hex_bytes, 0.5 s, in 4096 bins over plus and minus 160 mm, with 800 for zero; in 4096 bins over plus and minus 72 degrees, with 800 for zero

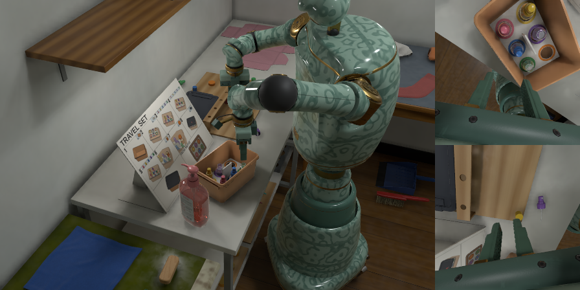R 52 960 1471, 1 100 -2, 100 0 3, 20. L 69 944 1128, 3 100 0, -3 1 100, 44. Base. Camera 1898, -1 63 78, 100 2 0

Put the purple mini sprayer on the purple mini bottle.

805802800800800800D1C7FF8047FF80080080098E5F340A802
